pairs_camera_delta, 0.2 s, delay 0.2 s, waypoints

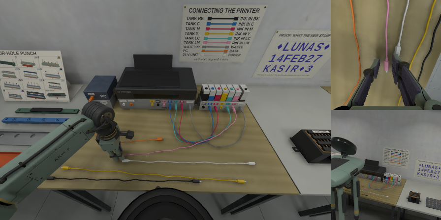R -201 186 577, 0 70 71, 10 71 -70, 29. Base. Head 0 45. Camera 569, 0 -71 -71

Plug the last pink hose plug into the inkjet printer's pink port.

position x=+0 y=+10 z=+10 rotation rx=+0.0 ry=-0.1 rz=+0.1 grip=-29 | base forward=+0 left=+0 turn_left=+0.0 | head pan=+0.5 tilt=-0.1
